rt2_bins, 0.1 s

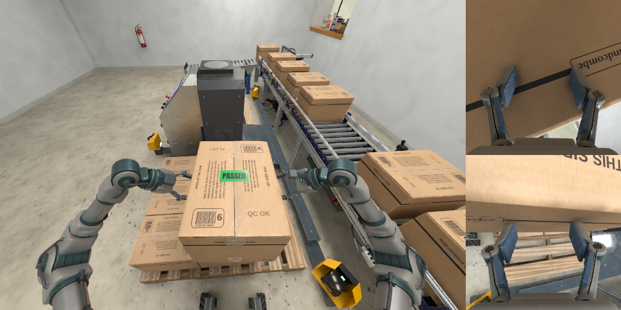R 518 -168 1022, 27 63 -73, 94 1 35, 68. L 516 164 1023, 28 -64 -72, 93 1 36, 68. Base. Head 0 44. Camera 182 4 1526, 71 0 -70, 0 -100 0

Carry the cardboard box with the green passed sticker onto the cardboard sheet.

0 128 128 128 128 128 128 79 128 128 128 128 128 128 79 132 130 132 128 128
